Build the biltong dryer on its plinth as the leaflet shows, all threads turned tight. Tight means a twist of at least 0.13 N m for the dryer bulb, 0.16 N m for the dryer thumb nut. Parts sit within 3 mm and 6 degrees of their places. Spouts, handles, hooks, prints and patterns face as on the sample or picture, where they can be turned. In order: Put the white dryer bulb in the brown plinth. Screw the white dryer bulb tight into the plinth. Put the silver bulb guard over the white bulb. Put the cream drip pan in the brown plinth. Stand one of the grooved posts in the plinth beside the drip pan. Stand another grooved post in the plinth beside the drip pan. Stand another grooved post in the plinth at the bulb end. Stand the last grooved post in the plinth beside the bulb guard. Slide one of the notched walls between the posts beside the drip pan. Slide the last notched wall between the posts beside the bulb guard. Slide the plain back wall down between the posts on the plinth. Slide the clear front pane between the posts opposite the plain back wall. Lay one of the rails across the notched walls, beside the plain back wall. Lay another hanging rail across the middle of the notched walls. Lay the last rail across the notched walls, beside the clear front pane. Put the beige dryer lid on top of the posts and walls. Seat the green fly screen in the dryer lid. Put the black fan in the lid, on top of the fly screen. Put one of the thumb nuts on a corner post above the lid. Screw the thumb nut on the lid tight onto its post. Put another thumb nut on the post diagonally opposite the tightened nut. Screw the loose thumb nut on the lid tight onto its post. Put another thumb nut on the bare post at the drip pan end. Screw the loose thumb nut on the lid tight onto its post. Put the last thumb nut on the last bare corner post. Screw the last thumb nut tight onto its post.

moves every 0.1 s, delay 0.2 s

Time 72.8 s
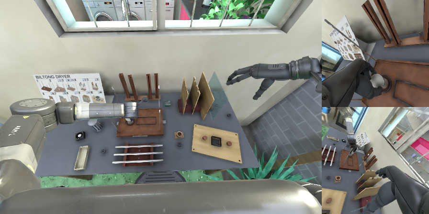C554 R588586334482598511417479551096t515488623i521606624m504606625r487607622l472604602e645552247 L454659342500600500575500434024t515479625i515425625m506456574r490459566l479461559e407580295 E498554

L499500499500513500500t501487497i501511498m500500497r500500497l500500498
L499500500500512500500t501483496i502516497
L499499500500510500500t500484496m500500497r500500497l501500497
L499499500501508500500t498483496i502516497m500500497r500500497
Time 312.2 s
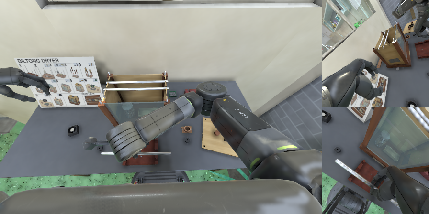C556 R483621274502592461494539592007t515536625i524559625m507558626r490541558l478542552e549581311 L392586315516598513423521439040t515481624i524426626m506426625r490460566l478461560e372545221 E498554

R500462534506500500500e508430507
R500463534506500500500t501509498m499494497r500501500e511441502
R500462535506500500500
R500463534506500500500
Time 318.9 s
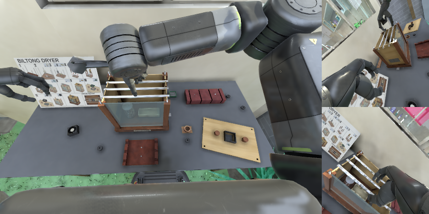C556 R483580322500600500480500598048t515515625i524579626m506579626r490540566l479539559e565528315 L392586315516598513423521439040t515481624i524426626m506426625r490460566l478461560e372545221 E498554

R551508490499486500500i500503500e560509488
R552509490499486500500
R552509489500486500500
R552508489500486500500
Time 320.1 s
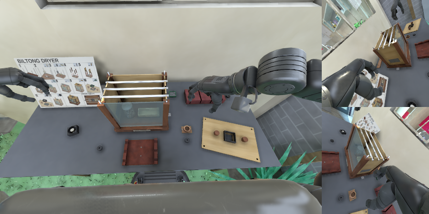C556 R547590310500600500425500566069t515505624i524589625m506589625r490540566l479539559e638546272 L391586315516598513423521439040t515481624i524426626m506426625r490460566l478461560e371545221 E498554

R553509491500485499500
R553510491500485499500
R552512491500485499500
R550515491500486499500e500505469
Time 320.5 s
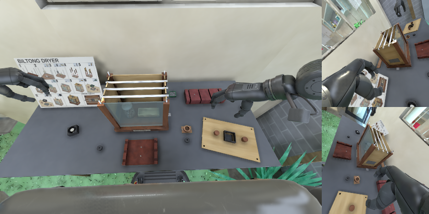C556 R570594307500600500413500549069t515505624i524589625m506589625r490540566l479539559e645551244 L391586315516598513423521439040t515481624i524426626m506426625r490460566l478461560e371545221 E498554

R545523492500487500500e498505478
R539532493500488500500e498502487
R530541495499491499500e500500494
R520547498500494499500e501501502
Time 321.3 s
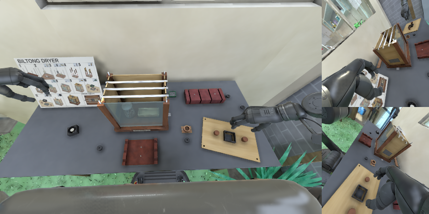C556 R598623301499600500403500523069t515505624i524589625m506589625r490540566l479539560e645553229 L391586315516598513423520439040t515481624i524426626m506426625r490460566l478461560e371545221 E498554

R500525501
R500515501
R500507500500499500500
hold
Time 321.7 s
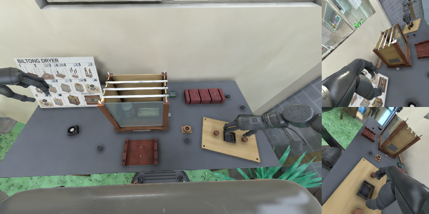C556 R598638301500600500403500523069t515505624i524589625m506589625r490540566l479539560e646553235 L391586315516598513423520439040t515481624i524426626m506426625r490460566l478461560e371545221 E498554

hold
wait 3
R499500502
hold
hold
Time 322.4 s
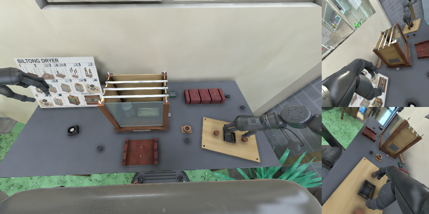C556 R598639301500600500403500522069t515505624i524589625m506589625r490540566l479539560e646553237 L391586315516598513423520439040t515481624i524426626m506426625r490460566l478461560e371545221 E498554

hold
R500506502
R500512502
R500518502
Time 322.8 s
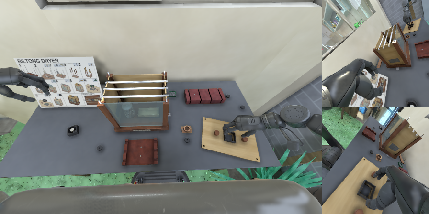C556 R598639302500600500403500522069t515505624i524589625m506589625r490540566l479539560e646553237 L391586315516598513423520439040t515481624i524426626m506426625r490460566l478461560e371545221 E498554

R500521501
R500519501
R500513501
R500506500
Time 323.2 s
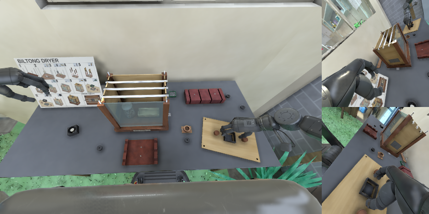C556 R598646302500600500402500522069t515505624i524589625m506589625r490540566l479539560e645554242 L391586315516598513423520439040t515481624i524426626m506426625r490460566l478461560e371545221 E498554

hold
hold
Rt500504500i500498500m500497500
Rt500506500i500495500m500495500
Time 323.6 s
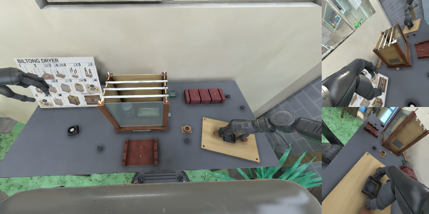C556 R598650302500600500403500522069t515505624i524589625m506589625r490540566l479539560e645554244 L391586315516598513423520439040t515481624i524426626m506426625r490460566l478461560e371545221 E498554

Rt500506500
Rt500505500i500495500m500495500
Rt500505500i500495500m500495500
Ri500495500m500495500
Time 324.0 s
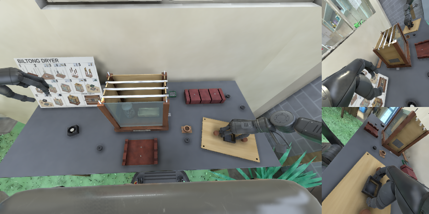C556 R598650302500600500403500522059t515510624i524585625m506585625r490540566l479539560e645554244 L391586315516598513423520439040t515481624i524426626m506426625r490460566l478461560e371545221 E498554

Rt500504500i500495500m500499500
Rt500501500i500499500
Rt500507500i499497500m500497500r500500499l500500499
Rt500513498i499495499m500494499r500500497l500500497
Rt501515498i499493499m500493499
Rt501515498i500492499m500492499r500500497l501500497
Rr500500497l501501498
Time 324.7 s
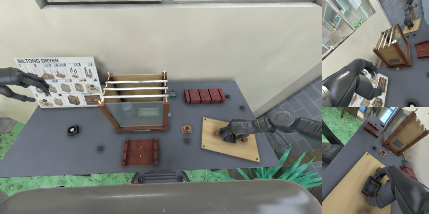C556 R598650302500600500403500522052t515514624i523581625m506581625r490540565l479539558e645554244 L391586315516598513423520439040t515481624i524426626m506426625r490460566l478461560e371545221 E498554

Rl501501498
Rr500500497l500500498
hold
R500498501r500500497l500500498
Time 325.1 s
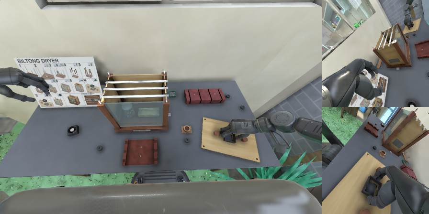C556 R598650302500600500403500522051t515514624i524580625m507580625r491540560l479540555e645554244 L391586315516598513423520439040t515481624i524426626m506426625r490460566l478461560e371545221 E498554

R500495501
R500489501
R500482501t501515498r499501499l500501499
R500473501
R500467501
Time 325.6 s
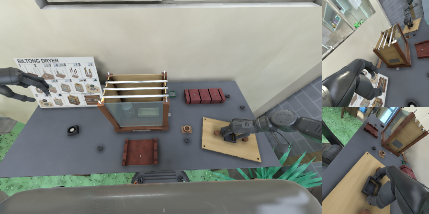C556 R598648302500600500403500522051t515514624i524580625m507580625r491540558l479540553e645554243 L391586315516598513423520439040t515481624i524426626m506426625r490460566l478461560e371545221 E498554

R500460500500499500500r500501499l500501499
R500455500500498500500e500500481
R500452501499498500500e500502483
R499449501499498500500r500502499e499503488
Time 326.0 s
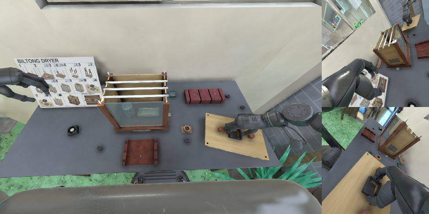C556 R598634302500600500402500522051t515514624i524580625m507580625r490541557l478541552e646552235 L391586315516598513423520439040t515481624i524426626m506426625r490460566l478461560e371545221 E498554

R500447501500498500500
R499448501500498500500
R497446502499498500500
R493447504499497500500
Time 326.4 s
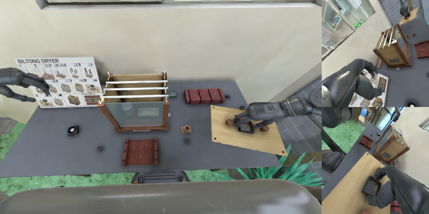C556 R598612302500600501402500519051t515514624i524580625m507580625r490543556l478542551e645553229 L391586315516598513423520439040t515481624i524426626m506426625r490460566l478461560e371545221 E498554

R485452506499497500500
R475457509499497500500
R464467512500497500500
R456477514500497500500
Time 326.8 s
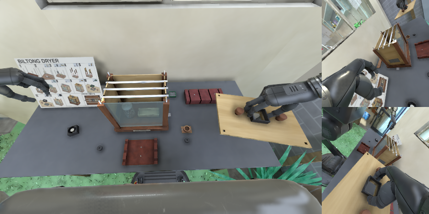C556 R595589303500600500401500515051t515514624i524580625m507580625r490543556l478542551e645553233 L391586315516598513423520439040t515481624i524426626m506426625r490460566l478461560e371545221 E498554

R452486515500498501500
R450492515500498501500
R450495515500498501500
R449495515500498500500e486486547 Le500501500
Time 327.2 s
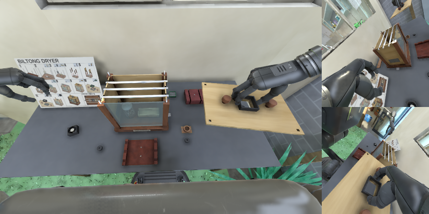C556 R576578308501600500401501511051t515514624i524580625m507580625r490543556l478542551e645549249 L391586315516598513423520439040t515481624i524426626m506426625r490460566l478461560e371545221 E498554

R450495515500498500500e482484547
R450495516501498501500e477485547
R451496515501498501500e475487544
R450495515500498501500
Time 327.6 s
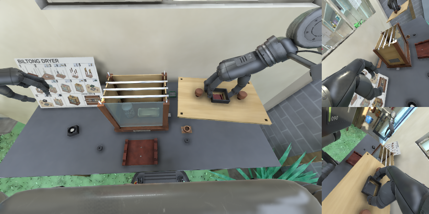C556 R554576314501600499400501507051t515514624i524580625m507580625r490543556l478542551e638543270 L391586315516598513423520439040t515481624i524426626m506426625r490460566l478461560e371546221 E498554

R450495515500498501500
R449495515500498501500
R451495515501498500500e462489536
R451495514501498500500e459486532
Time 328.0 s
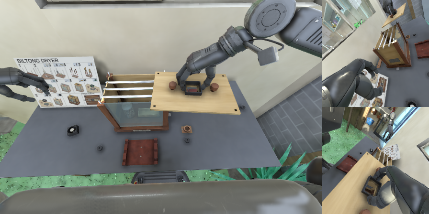C556 R531574319500600499400500504051t515514624i524580625m507580625r490543556l478542551e624538290 L391586315516598513423520439040t515481624i524426626m506426625r490460566l478461560e371546221 E498554

R451495514501497501500e457489529
R451495514e454493527
R452495514500498501500e455495523
R454494514500498501500e455495519
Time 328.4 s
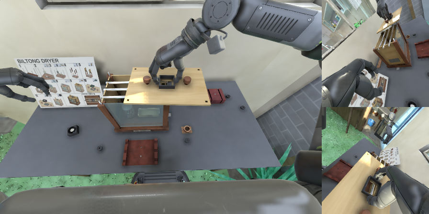C556 R509573325501600500400501500051t515514624i524580625m507580625r490543556l478542551e606533304 L391586315516598513423520439040t515481624i524426626m506426625r490460566l478461560e371546221 E498554

R457497513501498500500e455497516
R462500511501498500500e460499512
R474509507
R486517504500499501500
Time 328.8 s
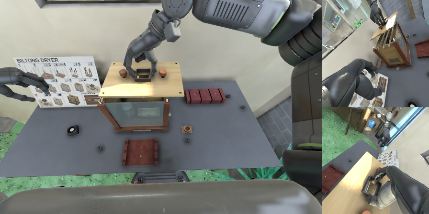C557 R488571331501600499400501497051t515514624i524580625m507580625r490543556l478542551e586531312 L391586315516598513423520439040t515481624i524426626m506426625r490460566l478461560e372546220 E498554

R495517502501499501500
R499513500501499501500
R500508499
R500504499
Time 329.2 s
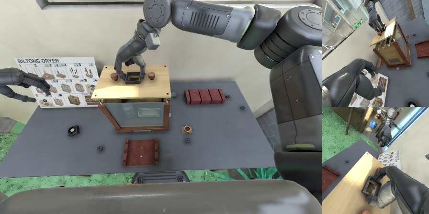C556 R479578334500600500400500495051t515514624i524580625m507580625r490543556l478542551e578535315 L392586315516598513423520439040t515481624i524426626m506426625r490460566l478461560e372546221 E498554

R501500499
hold
hold
hold
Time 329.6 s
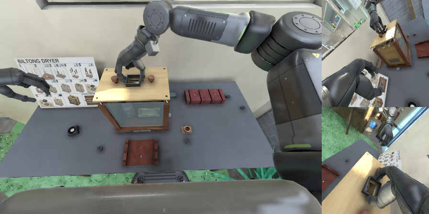C556 R479581334500600500400500494051t515514624i524580625m507580625r490543556l478542551e578537316 L391586315516598513423520439040t515481624i524426626m506426625r490460566l478461560e372546221 E498554

hold
hold
R502498498
R502498497
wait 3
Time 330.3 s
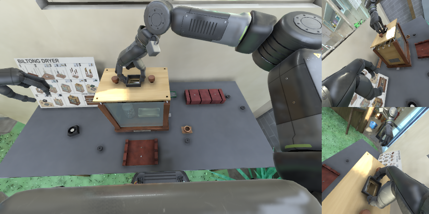C556 R479581333500600500400500495051t515514624i524580625m507580625r490543556l478542551e578536316 L391586315516598513423520439040t515481624i524426626m506426625r490460566l478461560e372546221 E498554

R502500499501500500500
R503501499502500500500
R502502499
R501503499
R501505499
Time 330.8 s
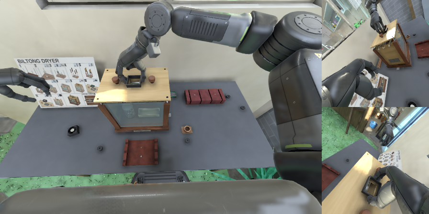C556 R480582333500600501400500495051t515514624i524580625m507580625r490543556l478542551e579536315 L391586315516598513423520439040t515481624i524426626m506426625r490460566l478461560e372546221 E498554

R501504499
R501504500
R501504500
R501504499
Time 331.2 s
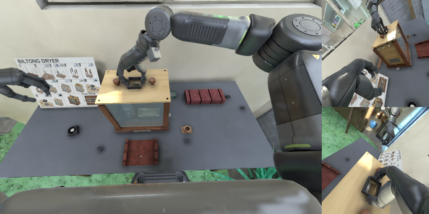C556 R480584333500600502400500495051t515514624i524580625m507580625r490543556l478542551e579538316 L391586315516598513423520439040t515481624i524426626m506426625r490460566l478461560e372546221 E498554

R501504499
R502504499e499498500
R502503499t502515498m499492498
R501501499
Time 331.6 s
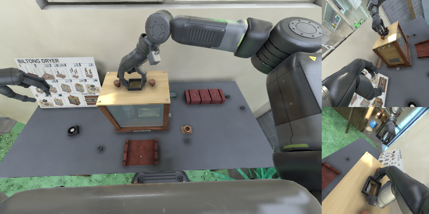C556 R479586333500600501400500495051t515514624i524580625m507580625r490543556l478542551e579539316 L391586315516598513423520439040t515481624i524426626m506426625r490460566l478461560e372546221 E498554

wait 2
Rt502513499i499494500m500493499
Rt501505500i500497500m500497500
Rt500499500i500501500m500501500
Rt500499500m500501500
Rt500499500i500502500m500502500
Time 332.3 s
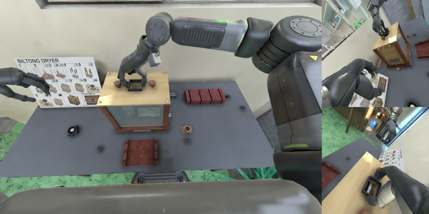C556 R480587333500600502400500494053t516513624i524581625m506581625r490543556l478542551e579538316 L391586315516598513423520439040t515481624i524426626m506426625r490460566l478461560e372546221 E498554

Rt500498500i500502500m500502500
Rt500495500i500505500m500504500
Rt500492500i500507500m500507500r500499502l500500503
Rt500494500r500498506l501498505
Rr500498505l500499503
Rr500497504l501498505
Rr500498503
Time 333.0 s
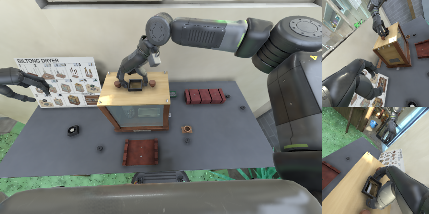C556 R480587333500600501400500495067t515505625i524588625m506588625r490542558l478541554e579538316 L391586315516598513423520439040t515481624i524426626m506426625r490460566l478461560e372546220 E498554

Rr500499503
Rl500500502
hold
Rr500501501l500500501
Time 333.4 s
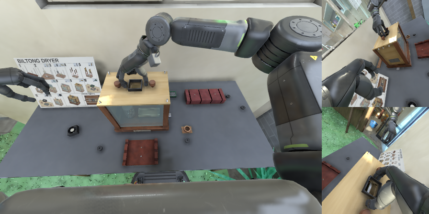C556 R480587333500600501400500495069t515504624i524589625m506589625r490539564l479539558e579538316 L391586315516598513423520439040t515481624i524426626m506426625r490460566l478461560e372546220 E498554

R501494499r500501501
R501486500t500502500i500498500m500498500r500501502
R504479502t500501500i500499500m500499500
R508477504t500506500i499497500m500497500r499500500l500500499
R517484512t500503500i500496500m500497500r499500500l501500500
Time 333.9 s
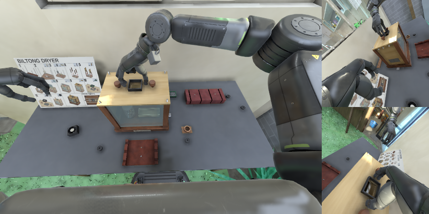C556 R480585333500600501400500495069t515505624i524589625m506589625r490540565l479539560e579537316 L391586315516598513423520439040t515481624i524426626m506426625r490460566l478461560e372546220 E498554

R527494521t500504500i500498500
R535501528t499500500i500499500m500499500e517508497
R539503531t500503500i500498500m500498500e518508496
R541504533t499500500i500499500m500499500e515509497
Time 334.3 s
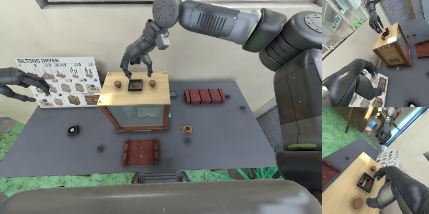C556 R486579339500600502400500495061t516509624i524585625m506585625r490540566l479539559e583537315 L391586315516598513423521439040t515481624i524426626m506426625r490460566l478461560e372546221 E498554

R541504533e513510497
R540504532t500499500e509508498
R541507532e506507499
R538514530
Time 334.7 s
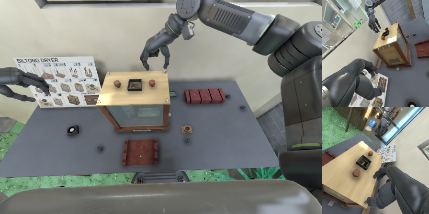C557 R503580353499600501400499495059t515510624i524584625m506584625r490540566l479539559e590540313 L391586315516598513423520439040t515481624i524426626m506426625r490460566l478461560e371546220 E498554

R535522528
R529532522499500499500
R521541516
R513548509e498522501
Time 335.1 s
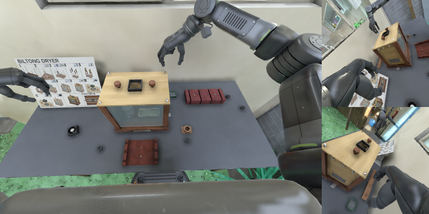C556 R519587368499600501400499495059t515509624i524584625m506584625r490540566l479539559e592546313 L391586315516598513423520439040t515481624i524426626m506426625r490460566l478461560e371546221 E498554

R506549504e498522500
R503551501e496525500
R501551500e494526499
R501550499e493526499
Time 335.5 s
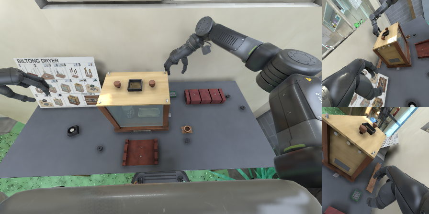C556 R525607373500600500400500494060t515509624i524584625m506584625r490540566l479539559e591556313 L391586315516598513423520439040t515481624i524426626m506426625r490460566l478461560e371546220 E498554

R501549499e491525499
R501544499e489523500
R500536499e489519499
R500525499e491514499
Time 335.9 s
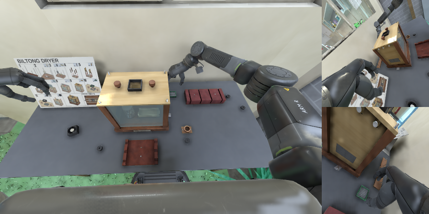C556 R525630373500600500400500494060t515509624i524584625m506584625r490540566l479539559e588567313 L391586315516598513423520439040t515481624i524426626m506426625r490460566l478461560e371546220 E498554

R501515499e494510500
R501507499e497504501
hold
hold
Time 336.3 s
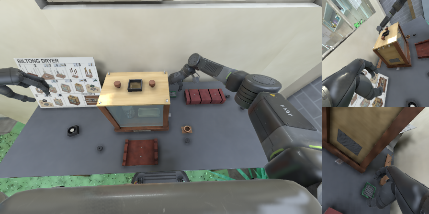C556 R525642373500600500400500494060t515509624i524584625m506584625r490540566l479539559e584574312 L391586315516598513423520439040t515481624i524426626m506426625r490460566l478461560e371546220 E498554

hold
R501503499500499501500
R501508499
R501514499
